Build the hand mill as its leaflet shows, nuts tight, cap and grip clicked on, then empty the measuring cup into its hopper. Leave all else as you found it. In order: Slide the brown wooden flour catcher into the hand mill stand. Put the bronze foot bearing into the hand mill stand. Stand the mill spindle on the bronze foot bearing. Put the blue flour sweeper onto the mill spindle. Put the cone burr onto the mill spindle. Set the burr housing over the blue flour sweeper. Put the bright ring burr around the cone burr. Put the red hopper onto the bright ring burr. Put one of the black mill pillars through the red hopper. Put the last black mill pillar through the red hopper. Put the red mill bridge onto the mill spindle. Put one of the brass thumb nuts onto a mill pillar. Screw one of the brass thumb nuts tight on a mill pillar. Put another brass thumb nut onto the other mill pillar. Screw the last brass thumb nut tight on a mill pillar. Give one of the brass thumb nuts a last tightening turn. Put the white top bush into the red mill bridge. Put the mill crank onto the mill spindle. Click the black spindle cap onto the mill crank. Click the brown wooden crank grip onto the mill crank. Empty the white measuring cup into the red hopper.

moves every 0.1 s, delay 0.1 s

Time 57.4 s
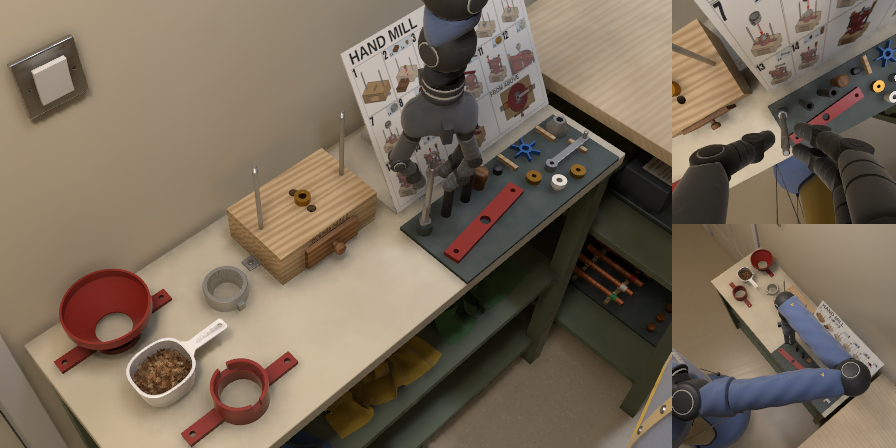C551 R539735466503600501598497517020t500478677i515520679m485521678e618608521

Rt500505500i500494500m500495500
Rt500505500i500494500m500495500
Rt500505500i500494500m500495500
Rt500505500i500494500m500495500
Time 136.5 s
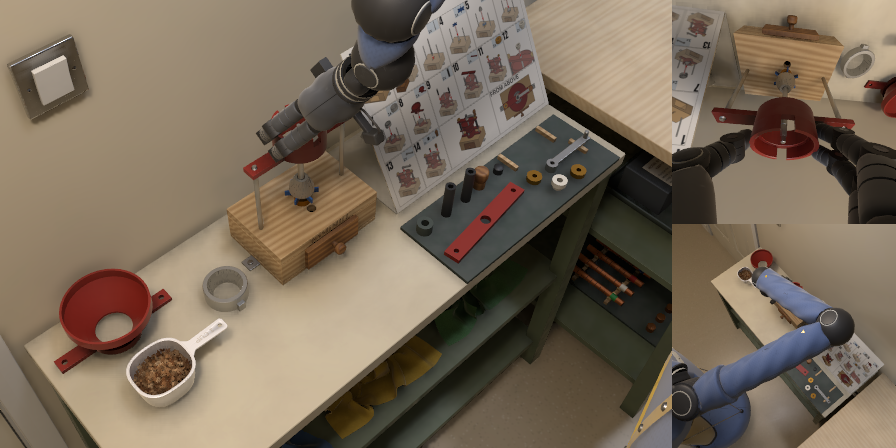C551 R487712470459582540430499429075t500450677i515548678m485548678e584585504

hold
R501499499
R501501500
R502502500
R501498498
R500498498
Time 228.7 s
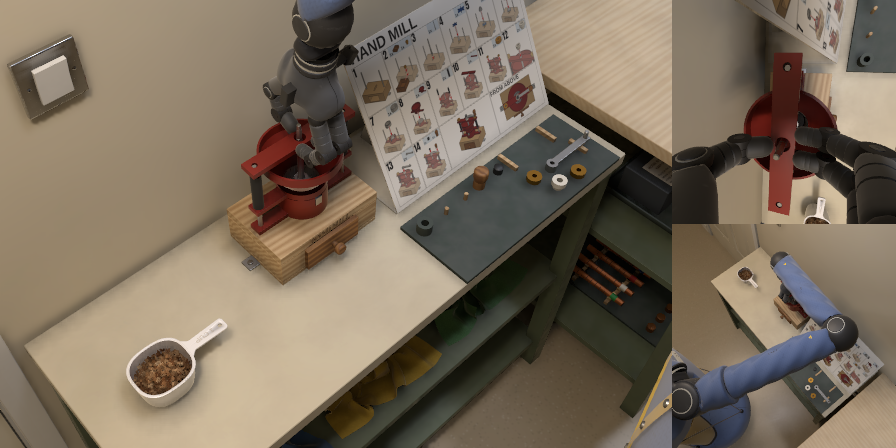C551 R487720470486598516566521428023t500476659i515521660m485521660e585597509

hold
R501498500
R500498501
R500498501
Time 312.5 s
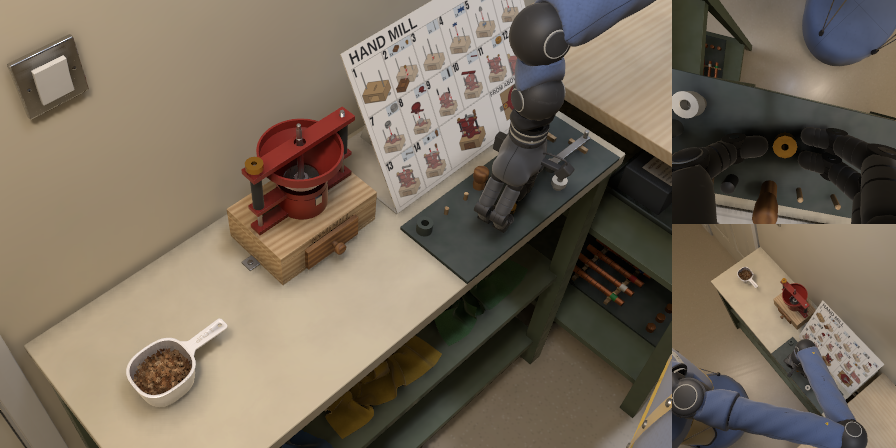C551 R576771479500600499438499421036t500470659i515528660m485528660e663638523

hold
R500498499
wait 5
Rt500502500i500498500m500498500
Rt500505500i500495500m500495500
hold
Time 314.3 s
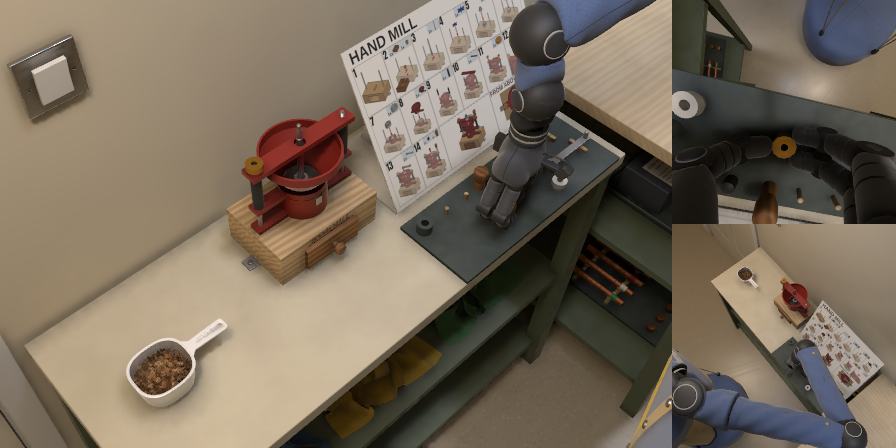C551 R576771480500600499438499421021t500475659i515519660m485517660e663638523

Rt500507497i500495498m500496498
Rt500505498
Rt500505498i500494498m500495498
hold
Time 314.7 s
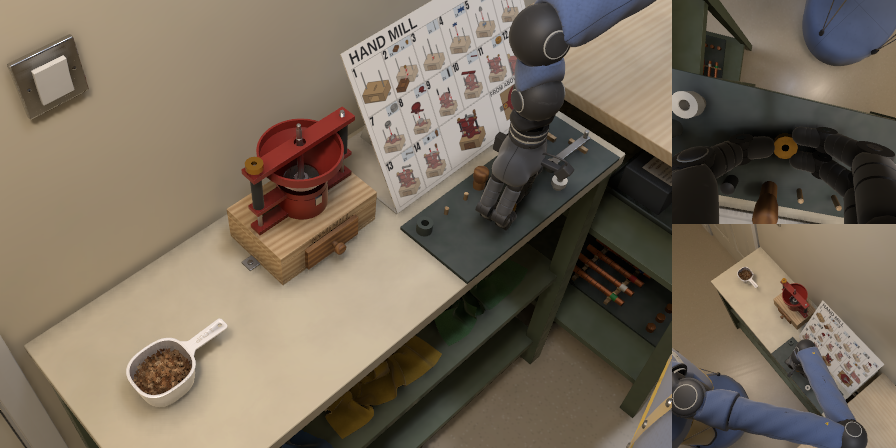C551 R576771480500600499438499421018t500478658i515518660m485517660e663638523

hold
R496488499
R489477499
R475469500t500506498m500495498
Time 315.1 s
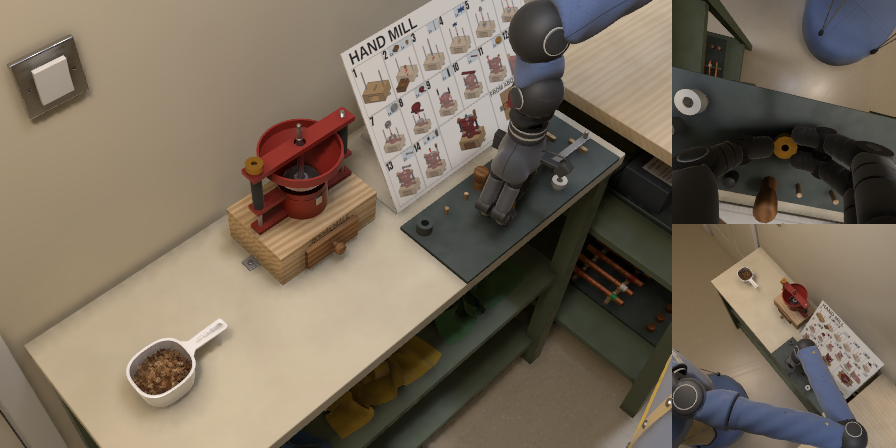C551 R574768480499600499438499421017t500478658i515518660m485517660e663637523

R463465502
R455462503500501499500t500507497i500494497m500494497e463481504
R454460502t500508497e462478503
R454459502501501500500e463479501
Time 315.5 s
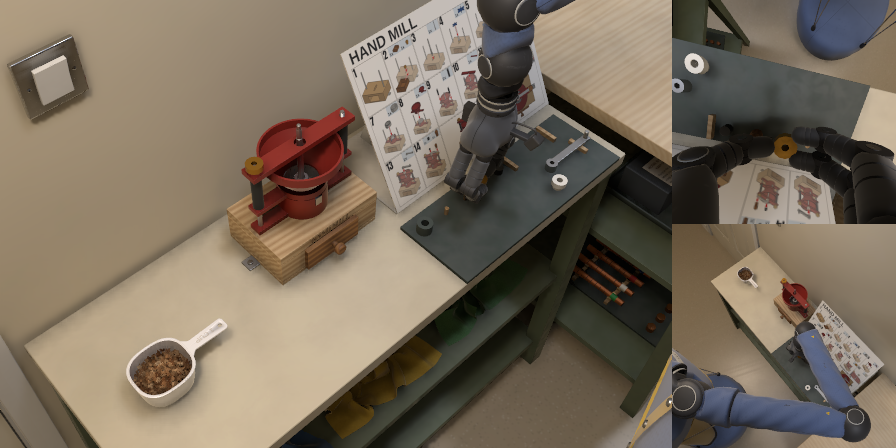C551 R558753481500600499438499422017t500478658i515518660m485517660e651631525

R455459502501501500500e463481499
R455458503e465480498
R455457502500501500500e466480497
R455457502e465479495
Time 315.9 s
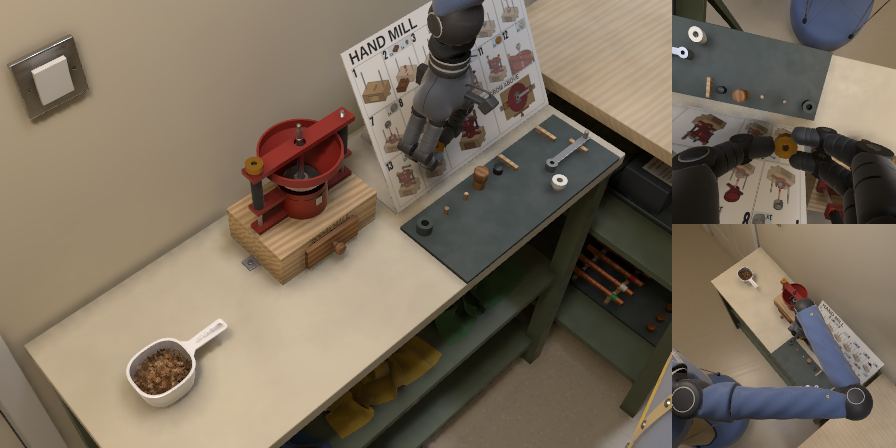C551 R539736483500600500437500422017t500478658i515518660m485517660e635622525

R456458502500501499500e464479494
R455458502e463478492
R455459501501501500500e465476491
R457463500501502500500e463465486
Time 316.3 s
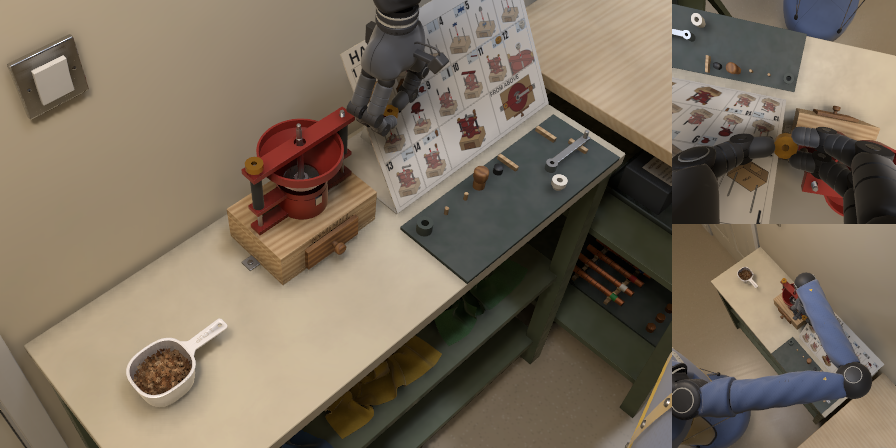C551 R519718484500600499436500423017t500479658i515518660m485517660e619612522

R460470500e465455482
R471484500e474466485
R484498500e486485492
R495504500e495498498
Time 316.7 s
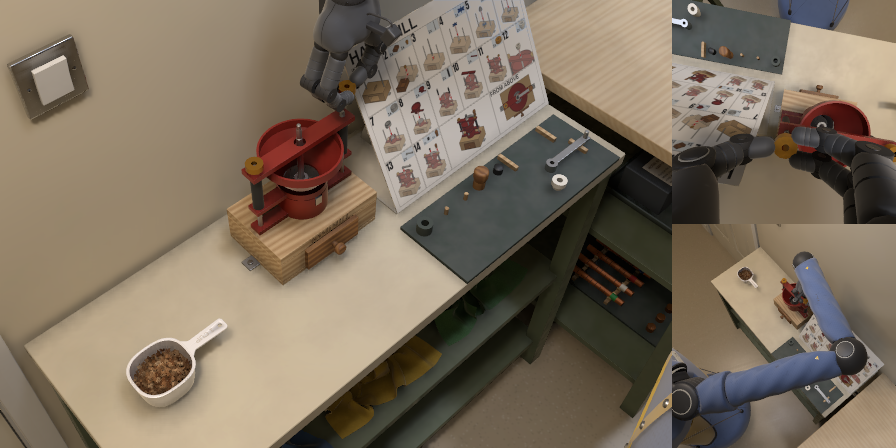C551 R504709485501600500435501424017t500479658i515518660m485517660e605595516

Re499501500
hold
hold
hold
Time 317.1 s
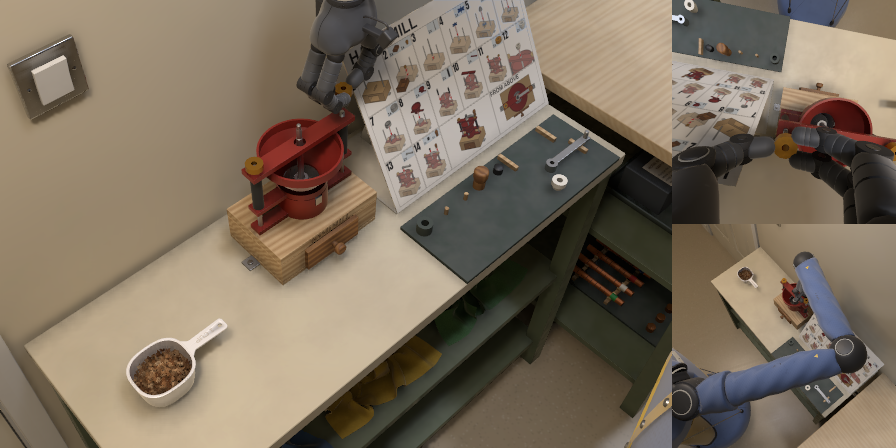C551 R503710485501600500435500424017t500479658i515518660m485517660e603594515

hold
hold
hold
R500503499501501500500
R500509498
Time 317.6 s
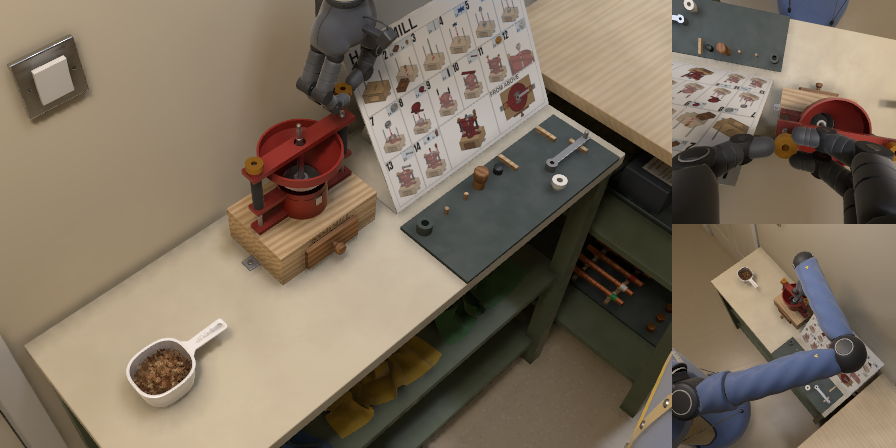C551 R503710485500600500435500424017t500479658i515518660m485517660e603594515

R500511498
R500511499
R500509499501500500500
R501507498
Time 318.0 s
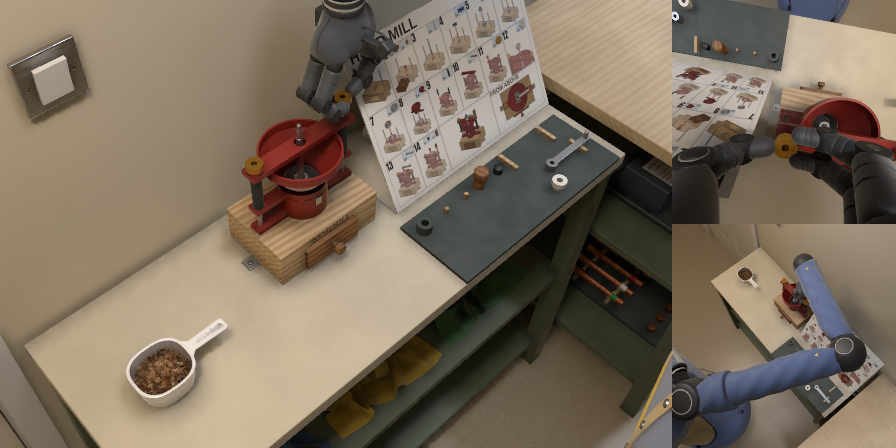C551 R503715485501600501434501425017t500479658i515518660m485517660e602597515

hold
hold
R500498499
hold
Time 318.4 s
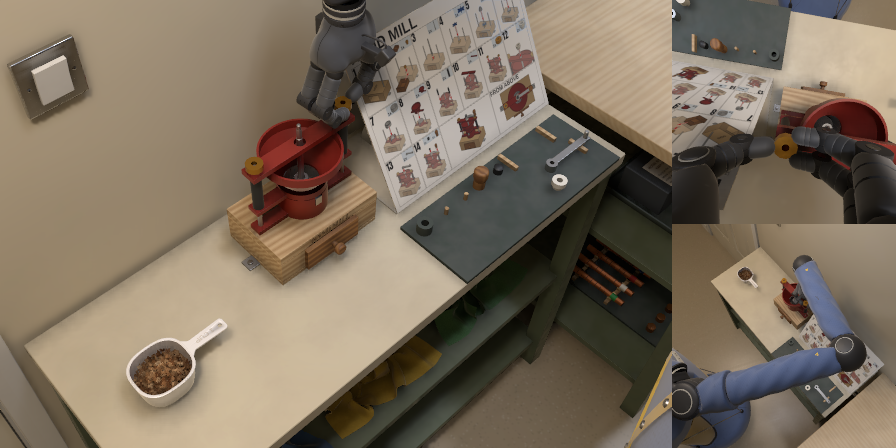C551 R503717485501600502434502425017t500478658i515518660m485517660e601598515

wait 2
R500499498
hold
R500500498
hold
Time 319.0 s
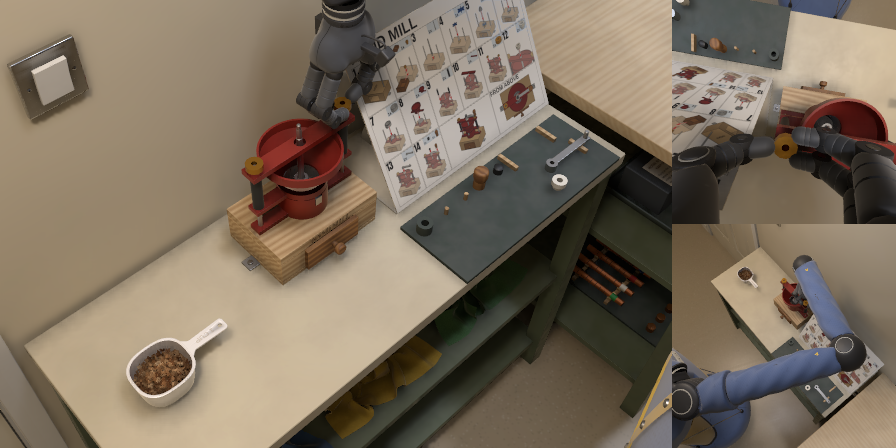C551 R503718485501600501434502425017t500478658i515518660m485517660e601598515

R500500498
R500500499
R501501499
hold
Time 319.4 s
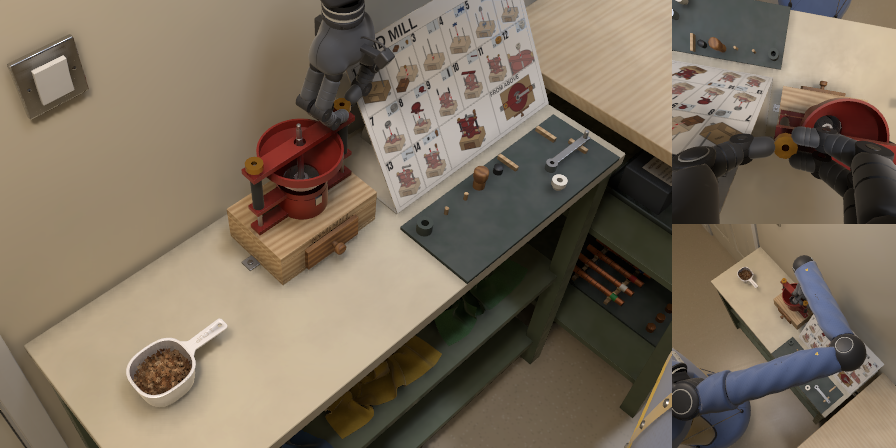C551 R503718485501600501434502425017t500478658i515518660m485517660e600598515

R501500498
R500500498
hold
R500500499t500506497
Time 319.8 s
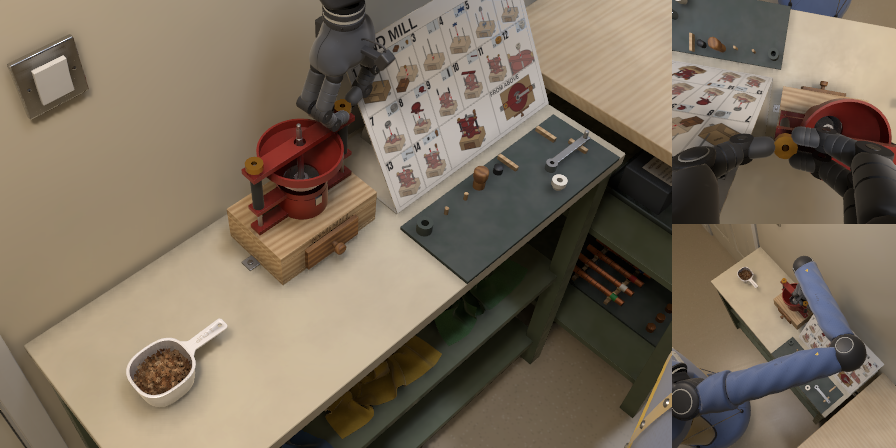C551 R503719485501600501434502425016t500479658i515518660m485517660e601599515

R500501499t500507497i500493497
R500502498t500506497i500494497
R500498498t500506497i500496498m500495498
Rt500507497m500495498
hold
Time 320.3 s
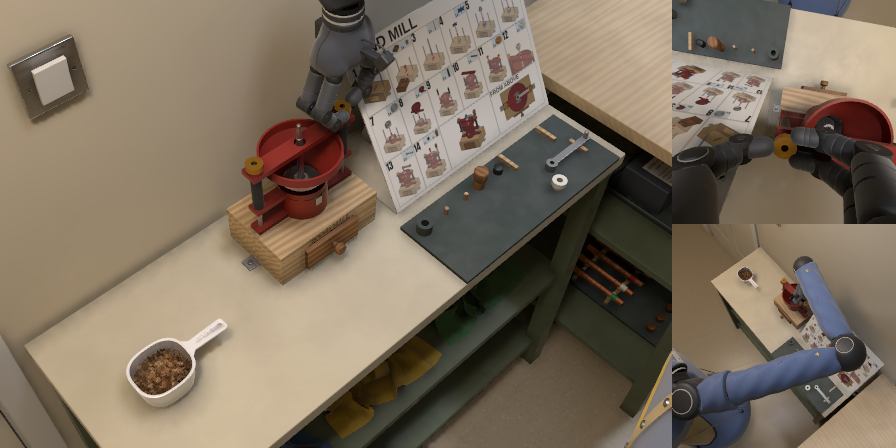C551 R503720486501600501434501425017t500478659i515517659m485517659e600599515

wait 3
R501498498500508500500
R501498497500517500500t500508496i500495498m500493497e498503500
R501498497500526500500e497493497
R501498497500534500500e497493497
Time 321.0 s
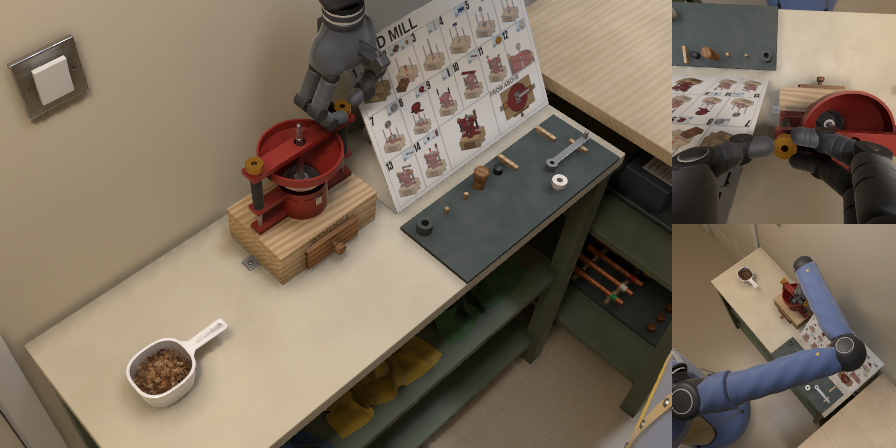C551 R503720485501600501422502437016t500478659i515516659m485517660e600600516

R501498497500541500500
R501498497500546500500e501509503
R501498497500549500500
R501498496500550500500e501510503
